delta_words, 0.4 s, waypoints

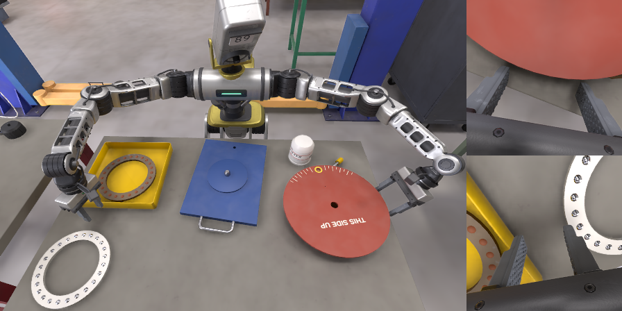R -475 682 363, -3 99 -11, -29 -12 -95, 45. L 481 733 407, -52 85 -7, -12 0 99, 80. Base. Camera 762, -3 76 65, 100 4 0

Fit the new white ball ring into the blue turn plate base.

R left 9 down 20 near 55 cw 3 L tipaway 0 B500500500
